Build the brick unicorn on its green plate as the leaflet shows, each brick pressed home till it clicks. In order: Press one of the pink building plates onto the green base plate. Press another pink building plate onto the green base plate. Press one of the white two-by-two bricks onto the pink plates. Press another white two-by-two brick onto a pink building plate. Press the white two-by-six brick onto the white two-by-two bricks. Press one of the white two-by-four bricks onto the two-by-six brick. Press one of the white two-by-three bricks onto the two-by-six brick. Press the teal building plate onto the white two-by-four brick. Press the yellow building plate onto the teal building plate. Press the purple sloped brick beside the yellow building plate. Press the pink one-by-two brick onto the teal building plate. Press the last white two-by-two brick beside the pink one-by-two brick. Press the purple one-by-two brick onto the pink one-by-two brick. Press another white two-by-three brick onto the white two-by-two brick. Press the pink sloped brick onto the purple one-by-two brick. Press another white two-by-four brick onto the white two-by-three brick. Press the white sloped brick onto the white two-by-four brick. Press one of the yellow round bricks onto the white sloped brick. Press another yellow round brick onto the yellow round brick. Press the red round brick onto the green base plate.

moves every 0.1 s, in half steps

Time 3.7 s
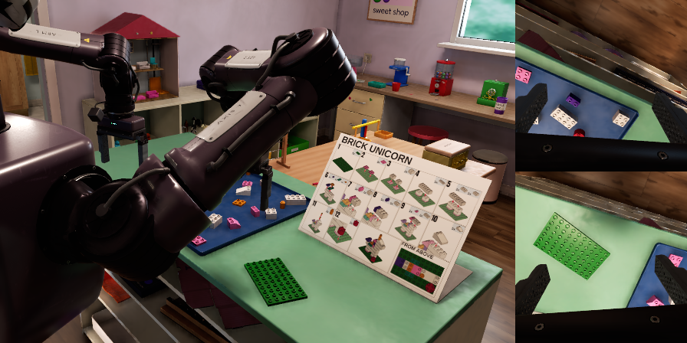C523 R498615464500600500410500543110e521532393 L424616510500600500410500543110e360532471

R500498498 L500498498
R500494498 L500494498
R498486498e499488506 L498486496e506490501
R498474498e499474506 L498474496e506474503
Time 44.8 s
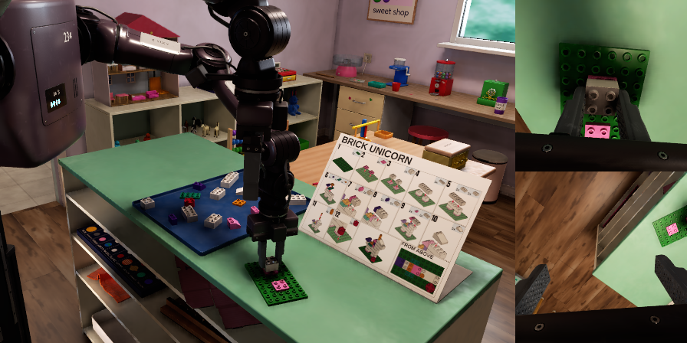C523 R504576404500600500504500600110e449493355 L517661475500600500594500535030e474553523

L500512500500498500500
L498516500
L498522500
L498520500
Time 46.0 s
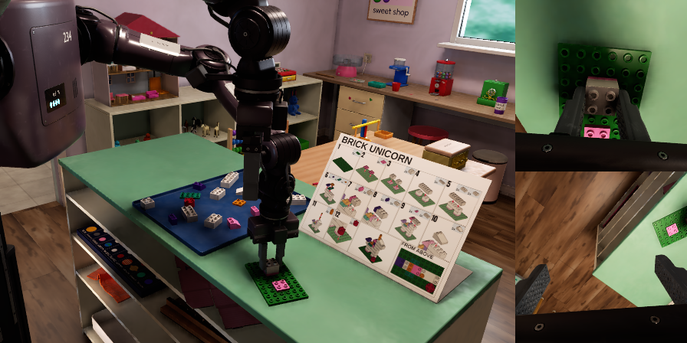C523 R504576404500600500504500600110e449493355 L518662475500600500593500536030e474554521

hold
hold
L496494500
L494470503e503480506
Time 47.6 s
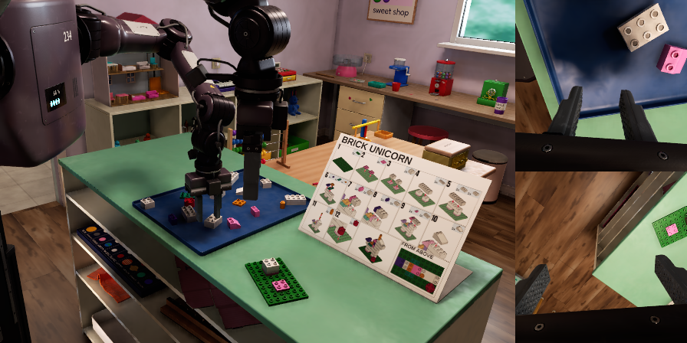C523 R504576405500600500504500600110e449493355 L475651513500600500588500547038e441544568

L418500571500494500500
L418502571500494500500
L418502569500494500500
L418500569502494502500
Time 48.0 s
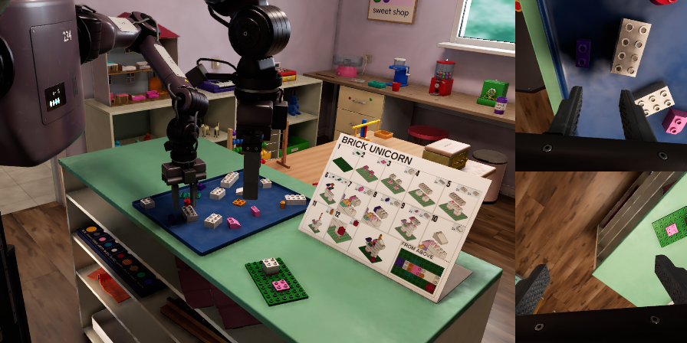C523 R504576405500600500504500600110e449493355 L457652529501600500586500551038e417541577

L418500571502494502500
L420504570500494500500e379480501
L418506569500494500500
L425510564500492500500
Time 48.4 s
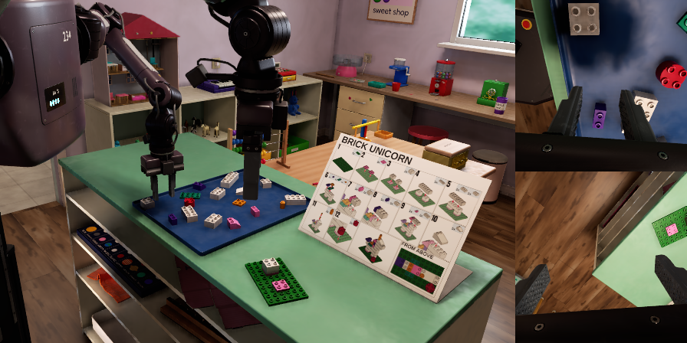C523 R504576405500600500504500600110e449493355 L439653544500600500584500555038e390536577

L432514557500492500500
L451520540500494500500
L469522526502496500500
L485514512502496500500
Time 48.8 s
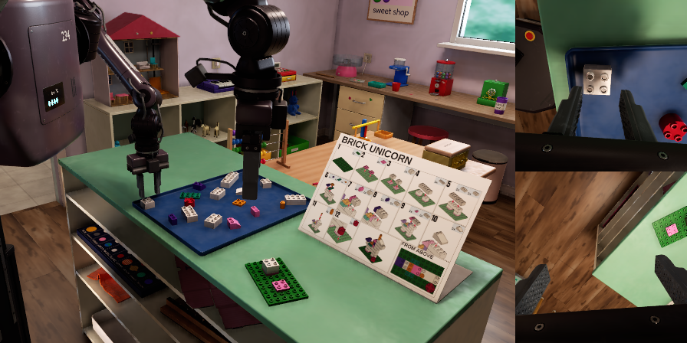C523 R504576405500600500504500600110e449493355 L428657554500600500581500559038e381532575

L494504503500498500500
hold
hold
hold
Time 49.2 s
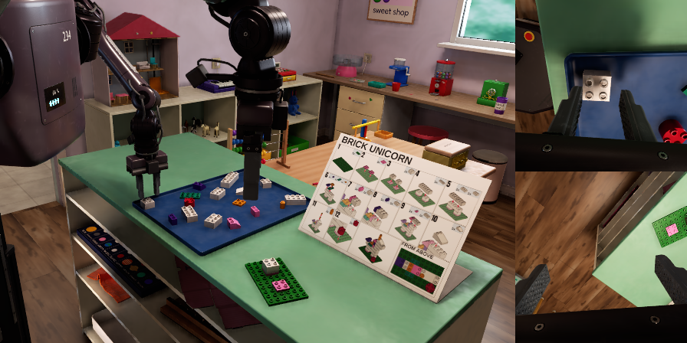C523 R504576405500600500504500600110e449493355 L428658554500600500580500560038e381532575

hold
L500498496
hold
L500500496
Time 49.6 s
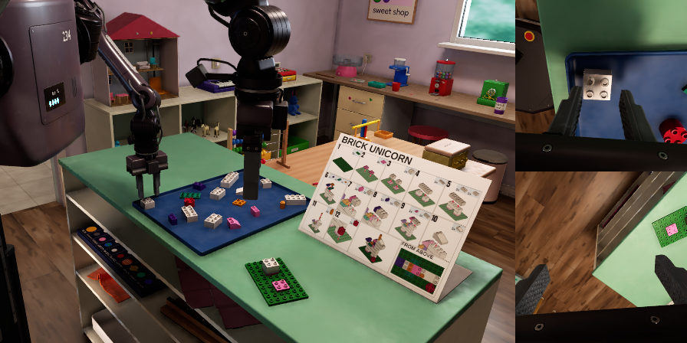C523 R504576405500600500504500600110e449493355 L428658554500600500580500560038e381532575

hold
hold
hold
L492506499500496500500e510496503
L488514499500494500500e521494505
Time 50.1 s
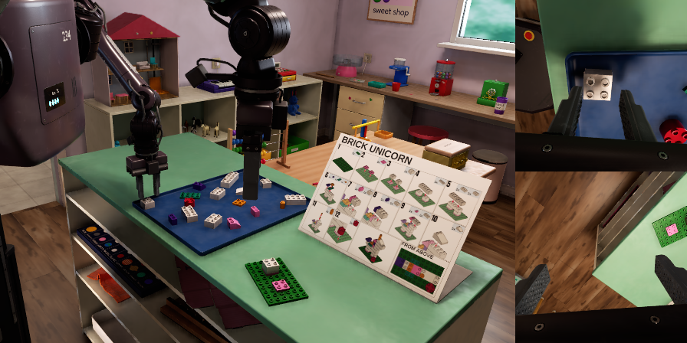C523 R504576405500600500504500600110e449493355 L427658554500600500580500561038e382532575

L490516497500496500500e521498505
L496512497e521500505
L498506498
hold
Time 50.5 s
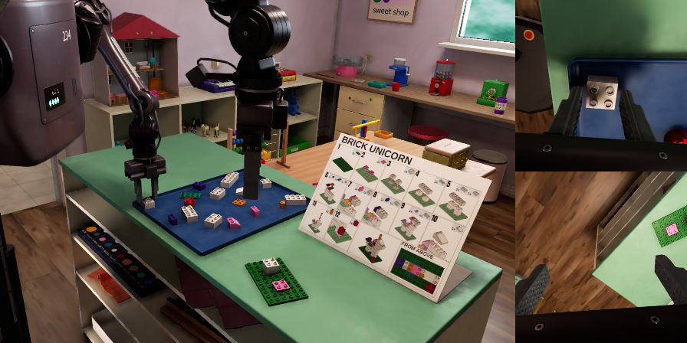C523 R504576405500600500504500600110e449493355 L426661554500600500579500562038e386532576

hold
hold
L498498498500500500462
hold
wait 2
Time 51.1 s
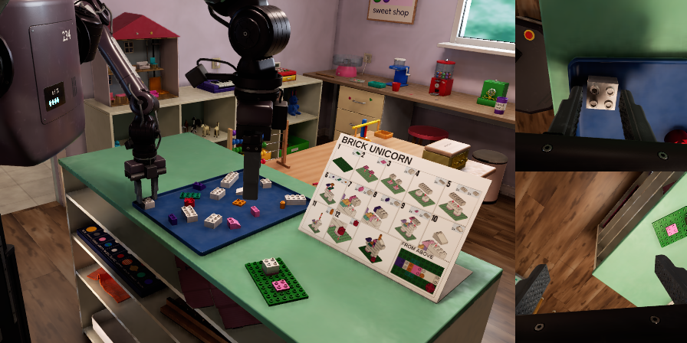C523 R504576405500600500504500600110e449493355 L426661554500600500579500562031e386532576

hold
hold
hold
hold
L498470498
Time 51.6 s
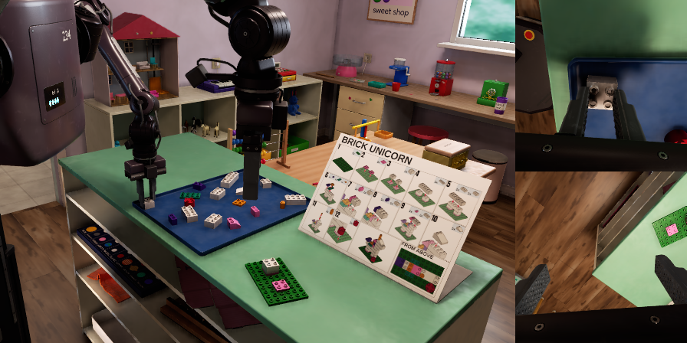C523 R504576405500600500504500600110e449493355 L426661554500600500579500562024e386532576

L503442494
L526440469502502500500
L553454441500506500500
L573472426500508500500
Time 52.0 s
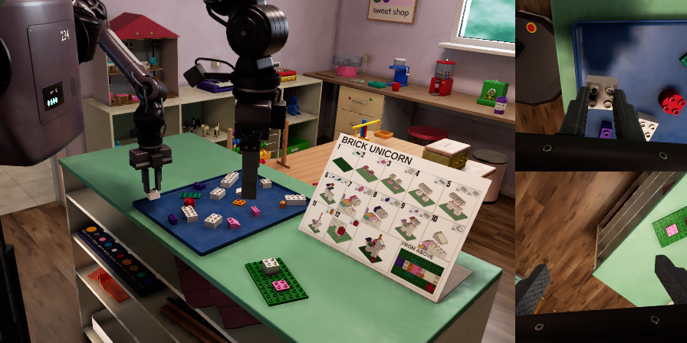C523 R504576405500600500504500600110e449493355 L434649545500600500580500560024e384530576

L579486424500506500500
L579494422500506500500
L577498422500506500500
L575500420500508500500
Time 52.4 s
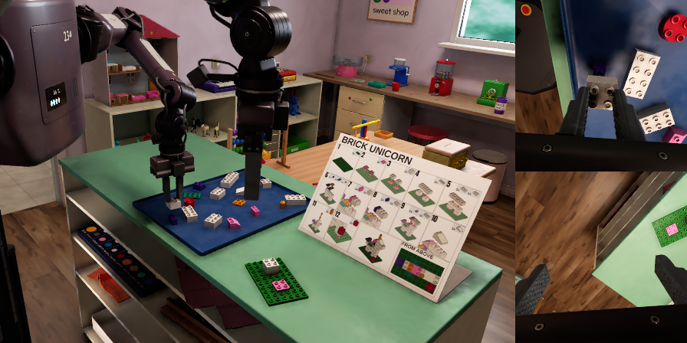C523 R504576405500600500504500600110e449493355 L452649529500600500583500556024e408539578

L576502418500508498500
L576502418500506498500e628524460
L577502420500506500500
L579500422500508500500
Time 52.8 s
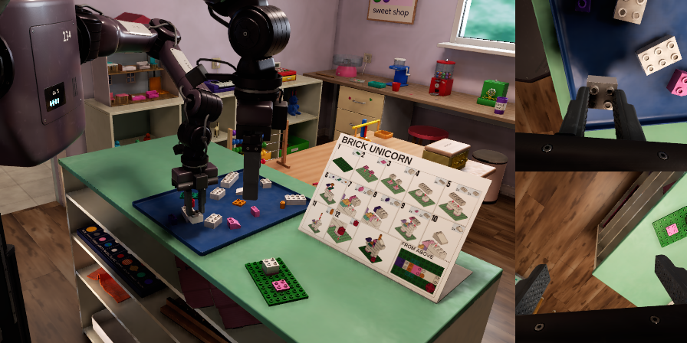C523 R504576405500600500504500600110e449493355 L470649512500600500586500551024e436545571

L577502420500506500500
L575502420500506500500
L575500420500508500500
L577500420500508498500
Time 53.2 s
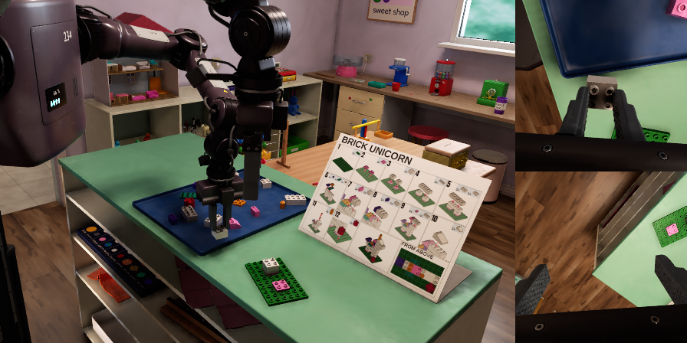C523 R504576405500600500504500600110e449493355 L488650494500600500589500546024e456549556

L577500422500506498500e568508415
L575502422500506500500e562502412
L577502422500506498500
L577504422500506498500
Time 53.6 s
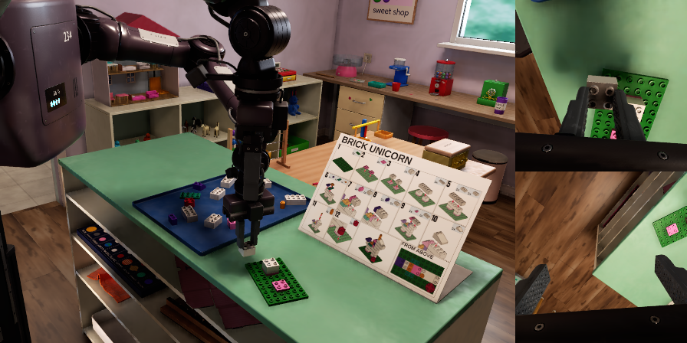C523 R504576404500600500504500600110e449493355 L505651477500600500591500542024e469550537

L575506424500508500500
L572510429500508498500
L563514436500506498500
L547520454500506498500
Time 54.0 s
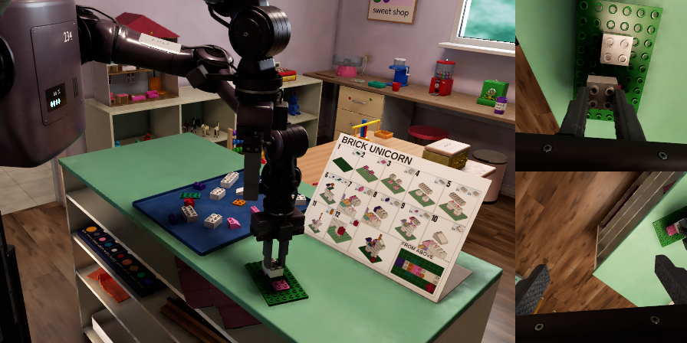C523 R504576404500600500504500600110e449493355 L521654462499600500593500537024e476553515

L529522472500506498500
L511516491
L502504502
hold
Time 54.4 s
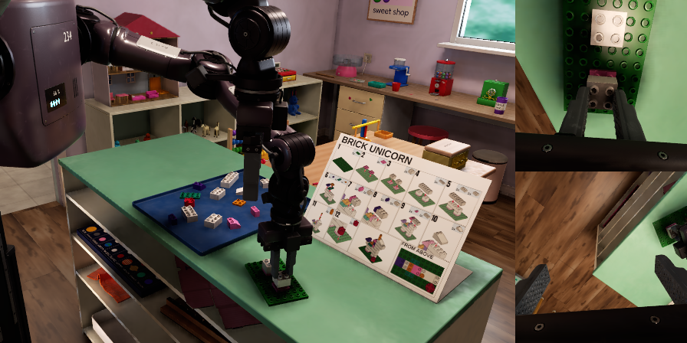C523 R504576404500600500504500600110e449493355 L523657459500600500594500535024e476555507

hold
hold
hold
L496498502
L495498505
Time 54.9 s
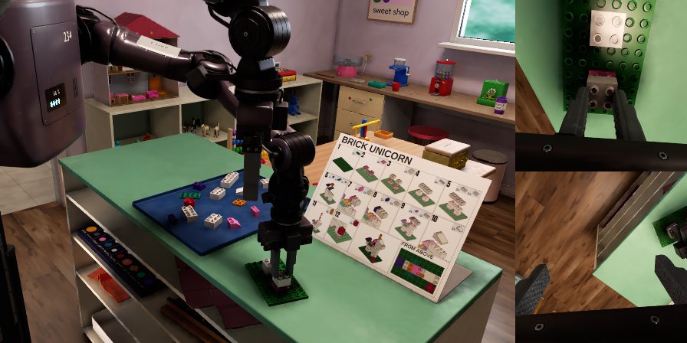C523 R504576404500600500504500600110e449493355 L523657460500600500594500535024e476555507

hold
hold
hold
hold
L498502502
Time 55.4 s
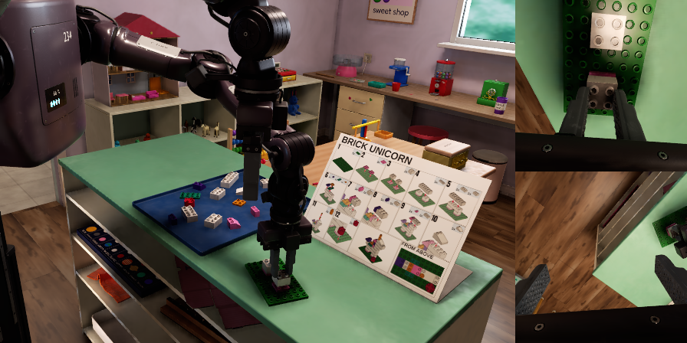C523 R504576404500600500504500600110e449493355 L523657460500600500593500535024e476555508

L498504502
hold
L496500500
hold
hold
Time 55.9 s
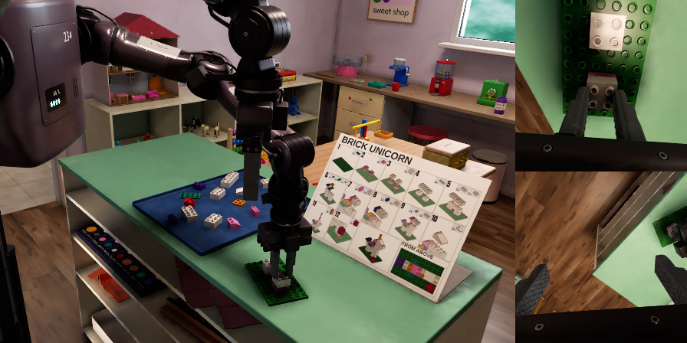C523 R504576404500600500504500600110e449493355 L523658460500600500594500535024e476555507

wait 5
L496506502
L496512502
L496516502
L496522502
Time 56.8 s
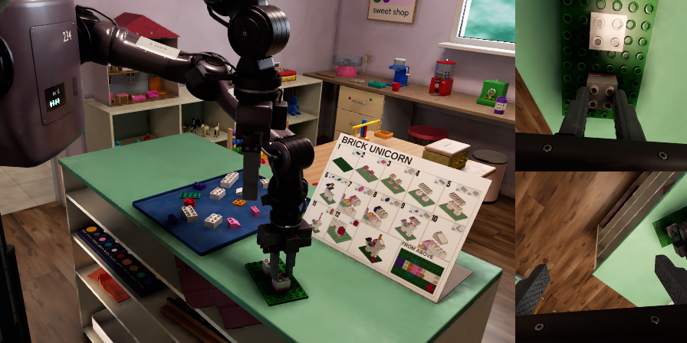C523 R504576404500600500504500600110e449493355 L523659460500600500594500535024e476556507

L496520502
hold
L496512502
L496504502
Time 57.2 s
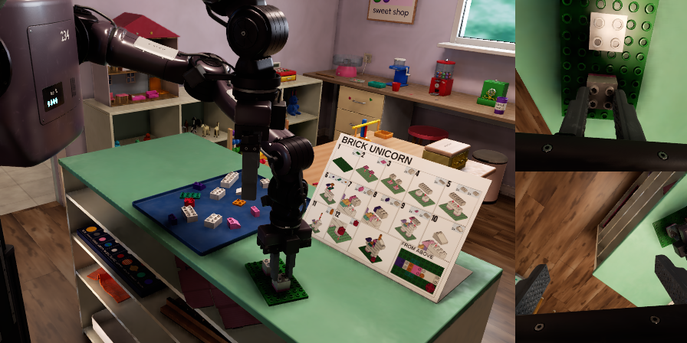C523 R504576404500600500504500600110e449493355 L523659460500600500594500535024e476557506

hold
L496502502
hold
hold
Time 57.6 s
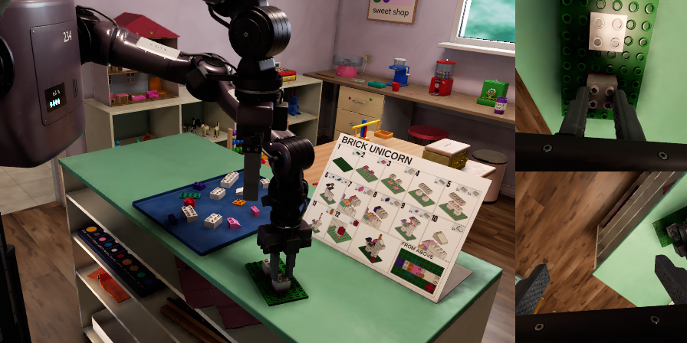C523 R504576404500600500504500600110e449493355 L523659460500600500594500535024e476556507

L496500502500500500520
hold
L496498500
hold
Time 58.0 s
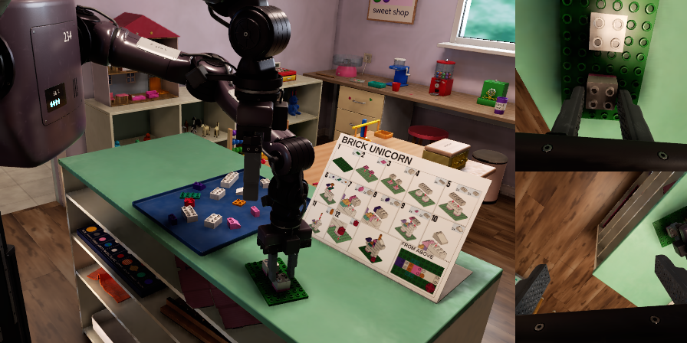C523 R504576404500600500504500600110e449493355 L523659460500600500594500535041e476556507

hold
hold
hold
L497494504
L494478515500502500500
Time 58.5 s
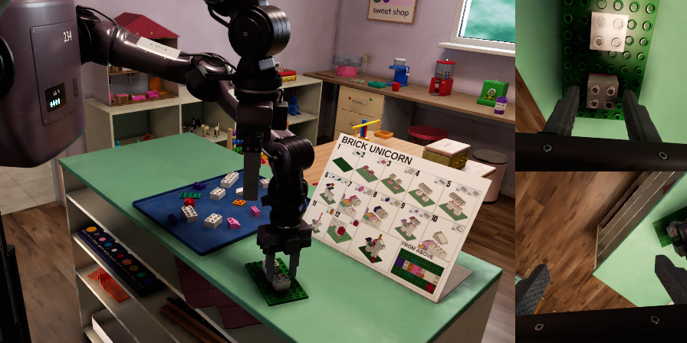C523 R504576404500600500504500600110e449493355 L523659460500600500594500535044e476556507

L490464531500506500500
L482464565500510500500e498470567
L475474592500512500500e491472586
L473484606500514500500e481480591
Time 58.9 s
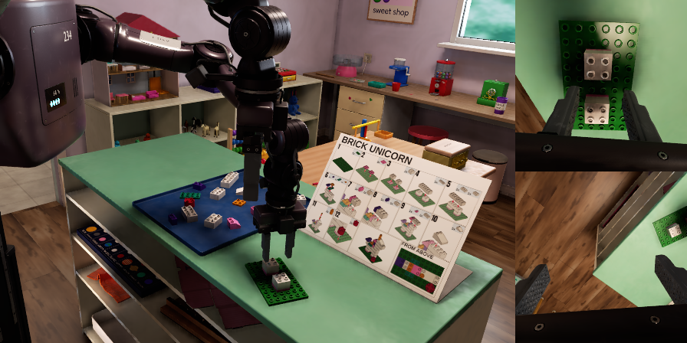C523 R504576404500600500504500600110e449493355 L521653470500600501595500530044e475550522

L471492608500514500500e473482588
L471496608500512500500e468484583
L471498604500512500500e465488575
L473500604500512500500e459488572
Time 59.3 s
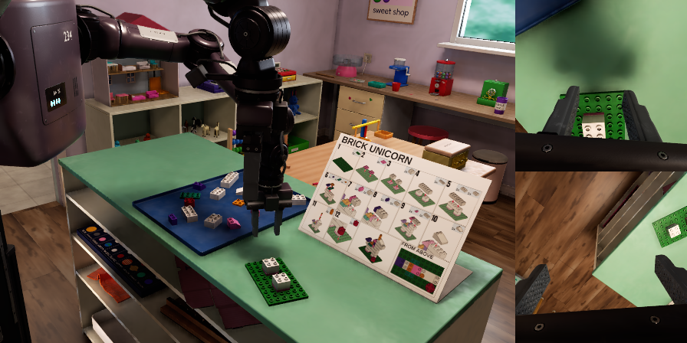C523 R504576405500600500504500600110e449493355 L514651496501600500598499519044e467546542

L473498606500514500500e460486563
L471500604500514502500
L471500604500512500500
L473498604500512500500
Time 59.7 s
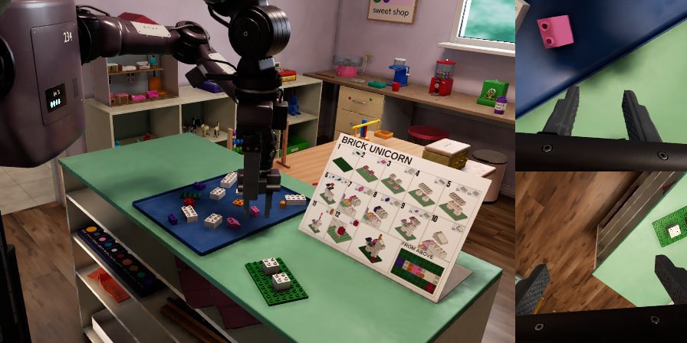C523 R504576405500600500504500600110e449493355 L508651520500600500600500510044e456543557

L473498606500512500500
L473500604500512500500
L471500604500512500500e460486531
L473498604502514500500e459490527
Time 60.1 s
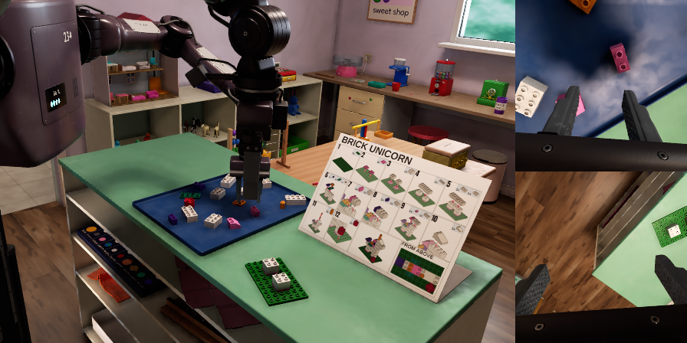C523 R504576405500600500504500600110e449493355 L502652543500600500600500500044e444541566

L475498604502514500500e461494523
L471500604500512500500e466498520
L473496604500512500500e470496516
L471498604502512500500e473496511
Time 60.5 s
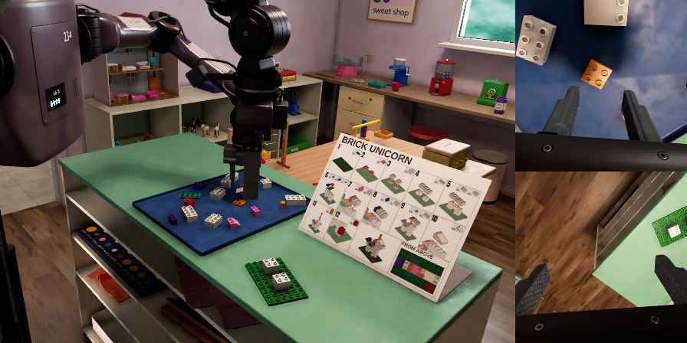C523 R504576405500600500504500600110e449493355 L496652567500600500600500490044e434540572

L472500602502512500500
L472502602500514500500
L472504602500514500500
L474508596500512500500
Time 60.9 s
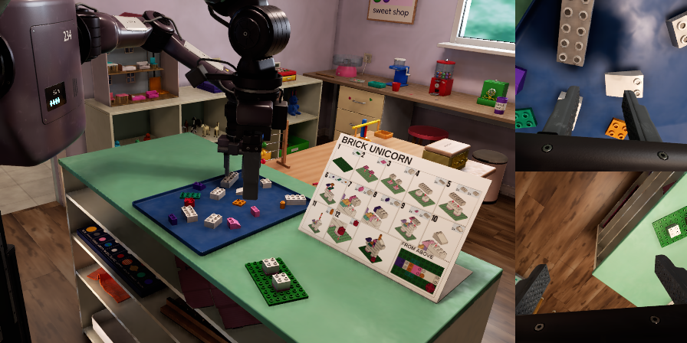C523 R504576405500600500504500600110e449493355 L490653590500600500598500480044e430540573

L476512586502512500500
L482518563502514500500
L489520538502512500500
L494512515
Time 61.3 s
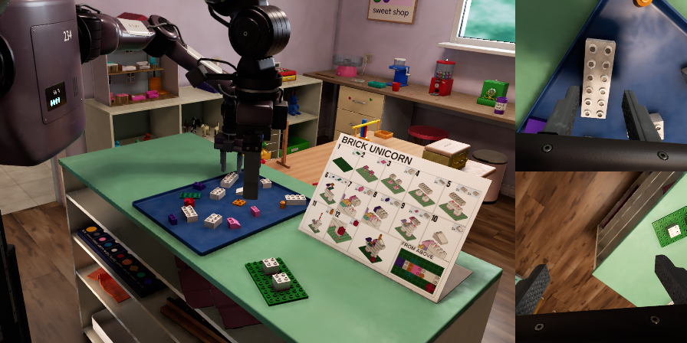C523 R504576405500600500504500600110e449493355 L487657605500600500596500471044e433543572

L496502502500502500500
hold
hold
hold
hold
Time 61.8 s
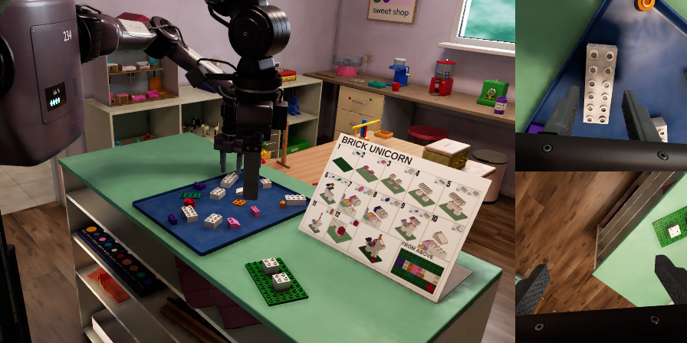C523 R504576405500600500504500600110e449493355 L487657605500600500595500470044e434544572

L497498494
L499496492
hold
hold
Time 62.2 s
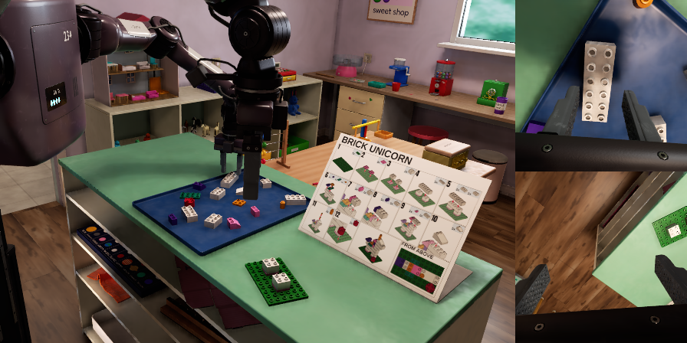C523 R504576405500600500504500600110e449493355 L487657604500600500595500470044e434543572

L496498499
hold
L494506501
L492522503
L492530503
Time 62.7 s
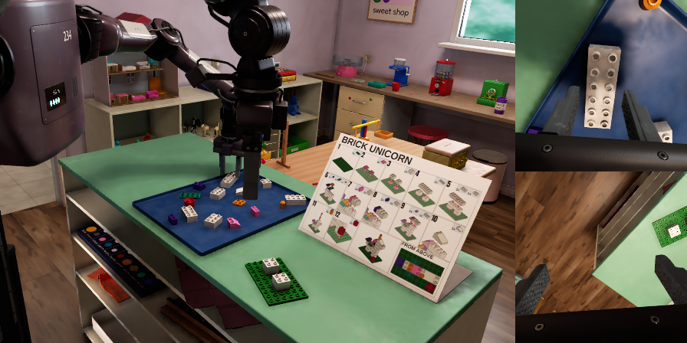C523 R504576405500600500504500600110e449493355 L486661605500600500595500470044e435545571

L494528501
L496518499
L498506496
hold
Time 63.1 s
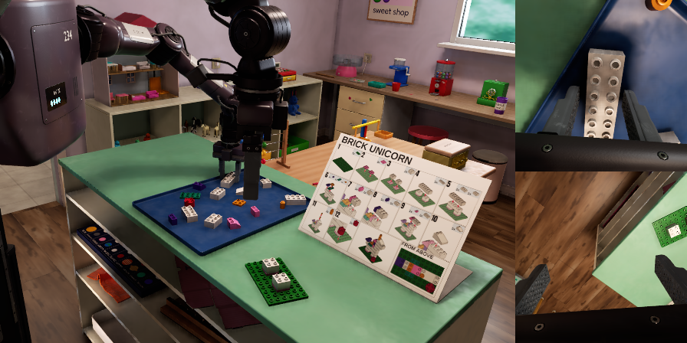C523 R504576405500600500504500600110e449493355 L486665605500600500595500470044e436548570

hold
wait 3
L500496500
hold
hold
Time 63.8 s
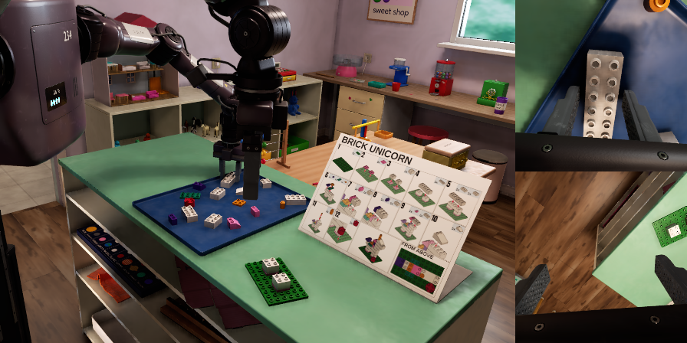C523 R504576405500600500504500600110e449493355 L486664606500600500595500470044e437548570

hold
L496496499500500498460
L496496499500500498460
L498498498502500500460
L500498496
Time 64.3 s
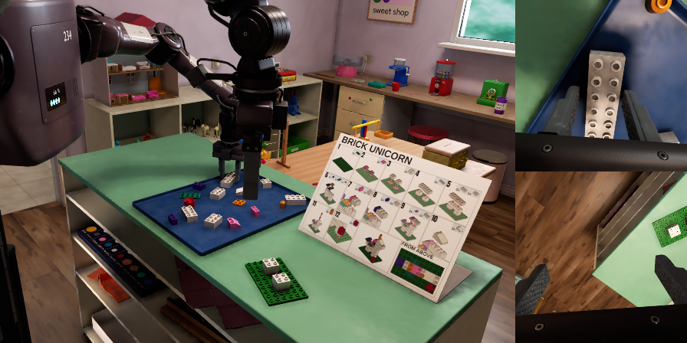C523 R504576405500600500504500600110e449493355 L486664606500600500595500470044e436547570

L498498496500500500500
L498496496500500500464
hold
hold
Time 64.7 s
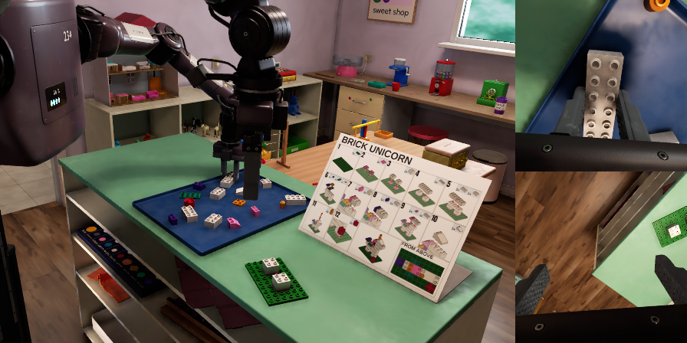C523 R504576405500600500504500600110e449493355 L486664606500600500595500470030e436547570

L498484498
L498458498
L503448475500496500500
L510458434498492500500
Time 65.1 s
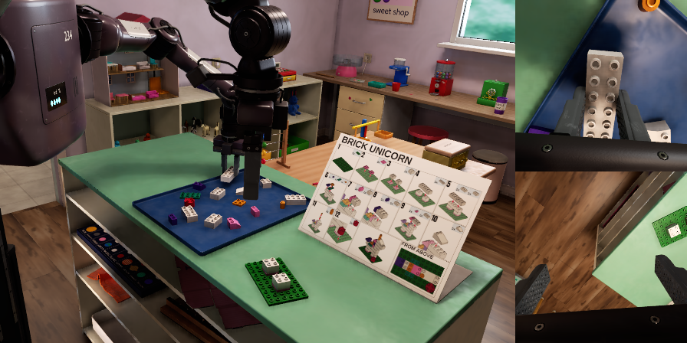C523 R504576405500600500504500600110e449493355 L486658604500600500596500471030e432543572

L518474405500488500500
L523482396500486500500
L523486394500486500500
L523488396500488500500
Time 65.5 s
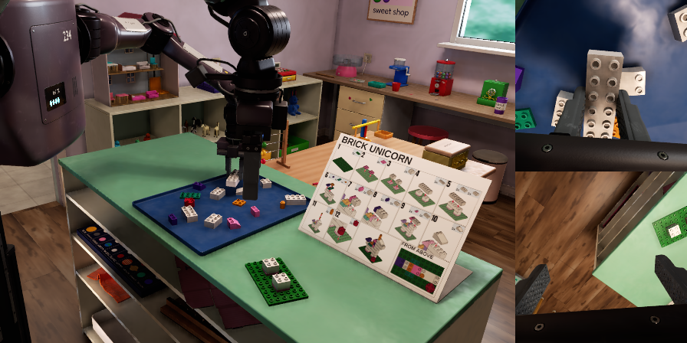C523 R504576405500600500504500600110e449493355 L492654583500600501598500481030e430541573

L523490396500488500500
L521492397498486500500
L521492395498486500500
L521492395500488500500e544502478
